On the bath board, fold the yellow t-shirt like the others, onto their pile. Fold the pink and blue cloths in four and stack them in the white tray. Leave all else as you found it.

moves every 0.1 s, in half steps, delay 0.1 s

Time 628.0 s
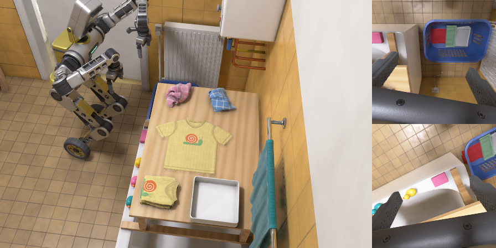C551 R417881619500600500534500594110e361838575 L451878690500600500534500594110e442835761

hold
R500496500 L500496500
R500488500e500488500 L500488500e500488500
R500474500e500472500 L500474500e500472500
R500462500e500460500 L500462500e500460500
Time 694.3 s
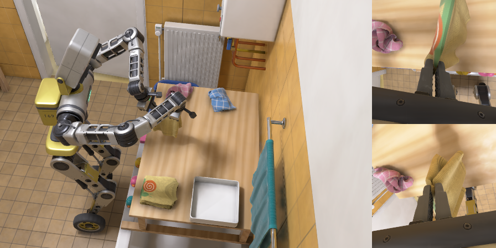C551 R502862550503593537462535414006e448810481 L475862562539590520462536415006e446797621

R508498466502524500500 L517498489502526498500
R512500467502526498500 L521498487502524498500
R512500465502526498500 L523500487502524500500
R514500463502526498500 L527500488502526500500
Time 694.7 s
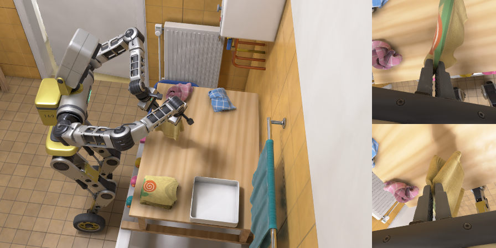C551 R504862543510592537449537422006e446809474 L479861559543589515449537422006e446799622

R516500463502526498500 L531500484500526498500
R518500463500524498500 L535500484500526498500e504506500
R520500463500524500500 L537500484502526498500e504504498
R522500465502526500500 L539500484502526498500
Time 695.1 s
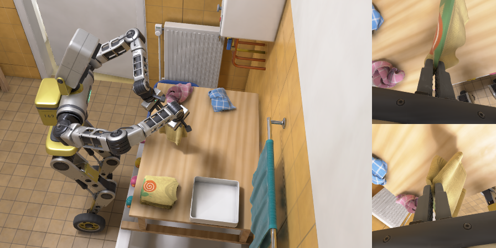C551 R508861535517592535436538433006e443807469 L486861556546589507436538434006e447800622

R524500467502526498500 L541502482502524498500
R524500467502524498500 L543500485502524498500
R526498469502524498500 L543500485500524498500
R528500470500524498500 L545500485500524498500
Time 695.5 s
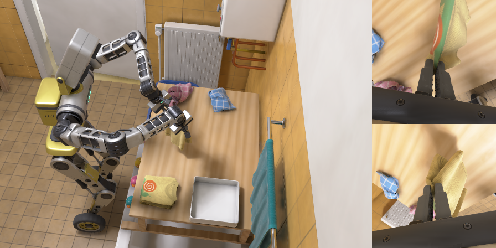C551 R513861528524591533425540446006e442807467 L495861552547588499425540447006e449804621

R530500472500524498500 L549500485500524498500
R532500472500524498500 L551500483500524498500
R534500472500524498500 L553500483502524496500
R534500474502522498500 L555500483502524496500
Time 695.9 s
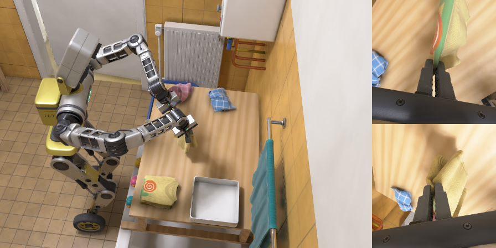C551 R520861522531591528418541460006e442807467 L506862549548587492418541461006e451808619

R533500476502522498500 L557500485500522498500
R529500480500518498500 L549500489500518498500
R523500485500514498500 L535498490500514498500
R512500493 L516498495
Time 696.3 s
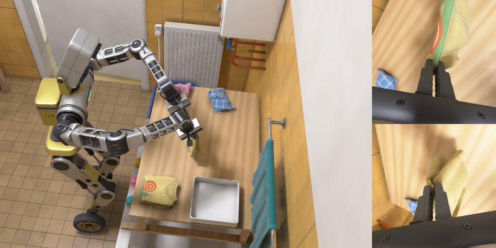C551 R526862517536590525414542472006e443807469 L516862546547587486414542472006e453812615

hold
L500500500
hold
hold
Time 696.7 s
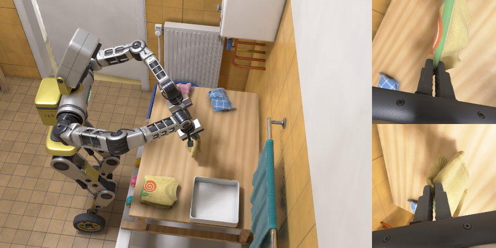C551 R526862517536590524414542472006e443808469 L517861546547587485414543473006e453812615

hold
hold
B500500497
B500500486
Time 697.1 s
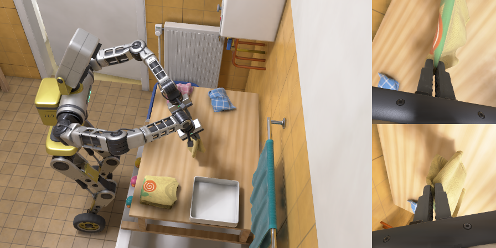C551 R526862517536590524414542472006e443808469 L517861545547587485414543473006e453812615

R500500498 B500500470
R498500494500502500500 L498500496502502500500 B500500454
B500500442
B500500434
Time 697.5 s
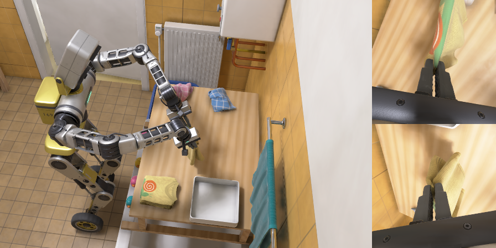C551 R518862493539590518410542486006e431807460 L514862523544587479410543487006e460812603

L500500498 B500500430
R500500500 B500500431
B500500436
B500500445
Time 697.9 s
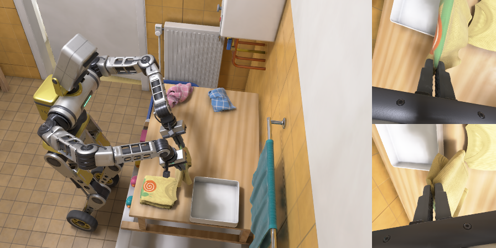C551 R505862468542590511409542502006e411807449 L505862497540587471410543503006e467812584

L502498502 B500500458
B500500473
R502500502 L502500504
R504500504 L502500504
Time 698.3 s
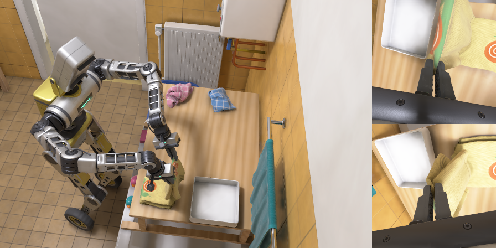C551 R497862456543590507410542510006e401807446 L500861485537587468410543511006e469812575

L502500504
hold
R498500498 L498500498500500500500
hold
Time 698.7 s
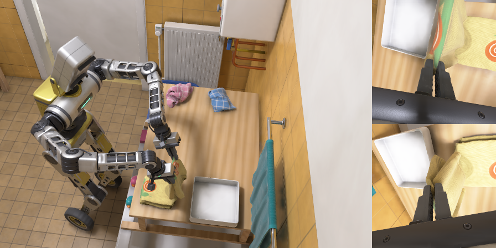C551 R497862457543590507410542510006e402807447 L500861486537587468410543510006e470812576

L500500500
hold
hold
hold
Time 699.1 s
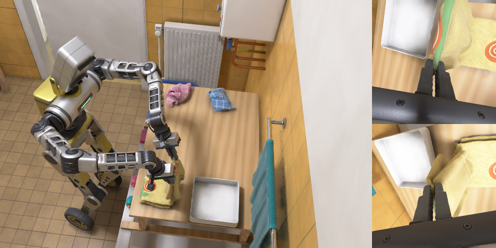C551 R497862457543590507410542510006e402807446 L500861486538587468410543510006e469812575

hold
hold
hold
hold
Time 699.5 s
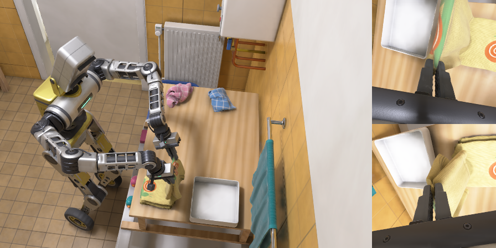C551 R497862457543590507410542510006e402807446 L500861486537587468410543510006e469812576

hold
hold
hold
hold
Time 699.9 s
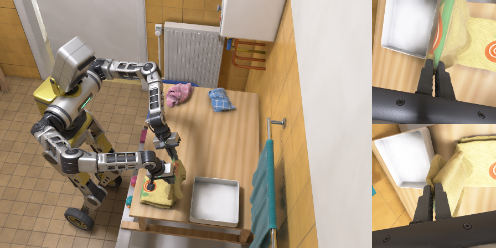C551 R497862457543590507410542510006e402807446 L500861486538587468410543510006e469812576

hold
hold
hold
hold
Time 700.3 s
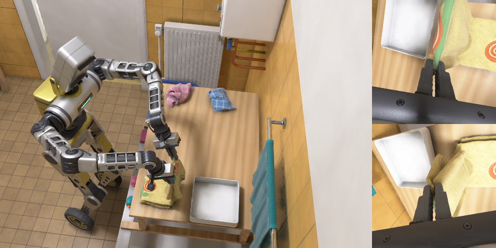C551 R497862457543590507410542510006e402807446 L500861486538587468410543510006e469812576

hold
hold
hold
hold
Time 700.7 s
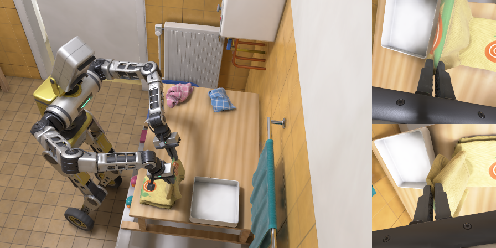C551 R497862457543590507410542510006e402807446 L500861486537587468410543510006e469812576

hold
hold
hold
hold
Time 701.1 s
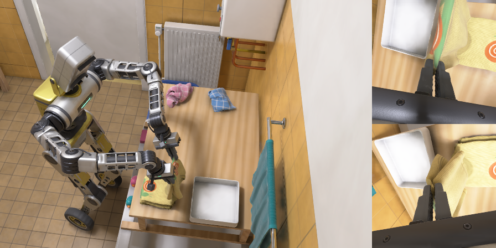C551 R497862457543590507410542510006e402807446 L500861486537587468410543510006e469812575

hold
hold
hold
hold
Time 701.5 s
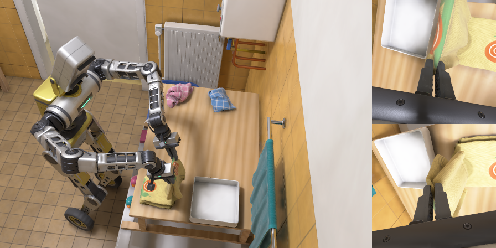C551 R497862457543590507410542510006e402807446 L500861486537587468410543510006e469812575

hold
R510502499500500498500 L510502499500500498500
R522506497500500496500 L524506497500500496500
R534512496500500494500 L534512496500500494500
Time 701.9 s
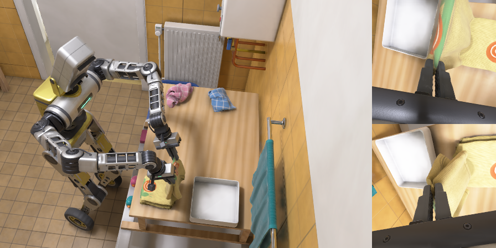C551 R499862456544590507410543510006e403808447 L503862486539586468411544510006e469813575

R536516494498502492500 L536518496500500492500
R530520496499502490500 L530522496498500492500
R520522497499500490500 L520522497498500492500
R508528498500500492500 L508528498498502492500
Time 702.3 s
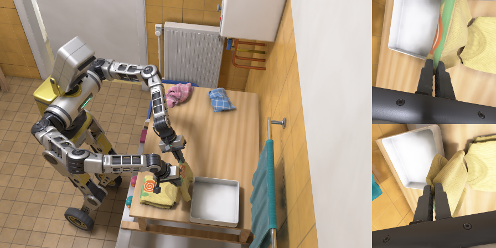C551 R506867456550586507414549509006e407812449 L509867485544583467414549509006e470816573

R498532498500500492500 L498532500500502492500
R490534499 L492534502500500494500
R486530501498500494500 L486530501500500496500
R478524503 L478524503500500496500
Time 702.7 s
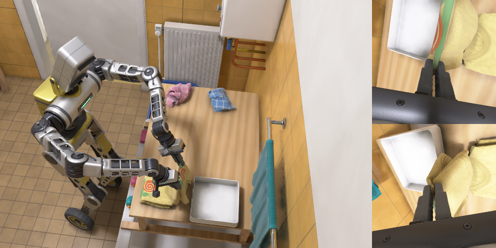C551 R504874456554584506416553509006e404814446 L507874485547582467416553510006e470818574

R470518502 L470518504
R466516502500502498500 L466516504500500498500
R466516504 L468516504500500498500
R468518504502500498500 L468518502500500498500
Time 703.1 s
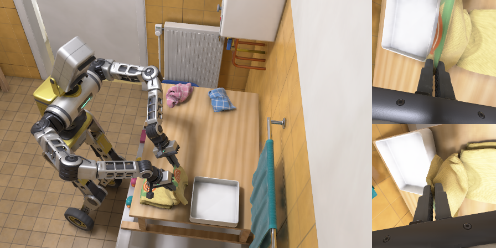C551 R497877456555583506417554510006e398813442 L500877486549581467417554510006e471818575

R468518502 L468518502
R468518502500500498500 L466518502500500498500
R468518504e477508483 L468518504
R468520504e477510483 L470520504
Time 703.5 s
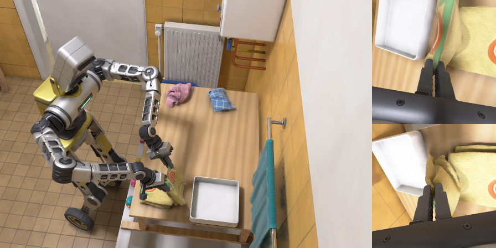C551 R491881457556583506417555509006e393813438 L494881487550580467417555509006e471818574

R470520502e479508485 L470522502
R472520502500500498500e479512485 L470522502500500498500
R472522504e477520483 L470522504
R472524504e479518485 L472524502
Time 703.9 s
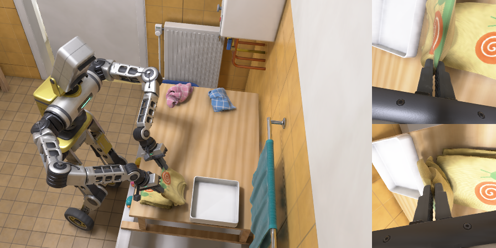C551 R484885458557582506418556509006e388816435 L487885487550580467418556509006e470819573

R474524502 L474524502
R474528502500500498500e481518487 L474526502500502498500
R474528502e479526485 L474526502
R474526500e481524487 L474526502500500498500
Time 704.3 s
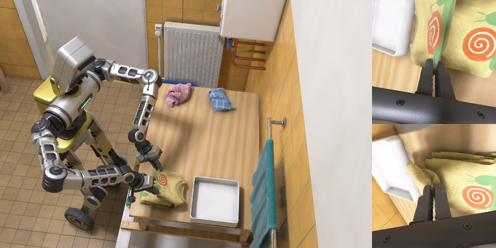C551 R478891459557582506418557509006e384820432 L482891488551579466418557510006e470821572

R474526500 L474526502
R474526502500500498500 L474526502
R474526502 L474524502
R474524504 L472524502
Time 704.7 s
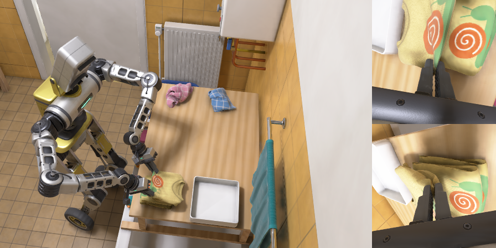C551 R472897459558581506419557509006e380823430 L476897489551579467418557509006e470824569

R472524504e477528489 L472524504
R470524502 L472524502
R472522500 L472522502
R478516503 L476518503
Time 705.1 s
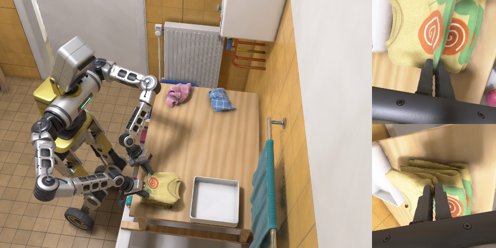C551 R467901460558581506419557509006e375828428 L470901489551579466418557509006e469827567

R484512503 L484512503e495500490
L490506501
R496504500 L496502500
hold
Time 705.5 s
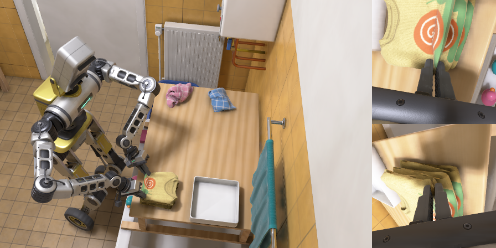C551 R465903460558581506419557509006e374829427 L468903490551579467418557509006e468827566

hold
hold
R500500498500500500514 L500500500500500500514
hold
hold
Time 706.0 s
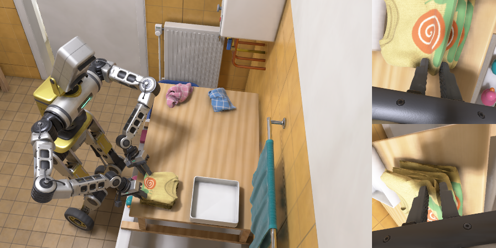C551 R465903460558581506419557509020e374829427 L468903490551579466418557509020e468827566

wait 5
R492492502 L494492500
R484482503 L484482501
R474470504 L474470502
R470462504498500502500 L470462504502500500500
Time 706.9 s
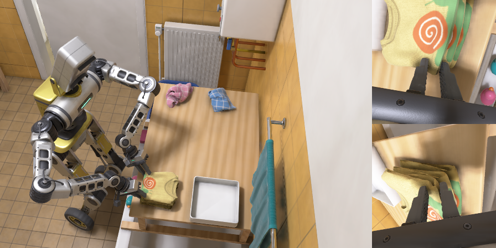C551 R461900460558581506419557509020e370828427 L465900490551579466418557509020e468825565

R470458504492492506500 L472460506512502503500
R474458502483486511500 L473458510522504505500
R474458502479482515500e496464504 L477458519528506506500
R476458505479480515500e502462506 L478458527530508508500
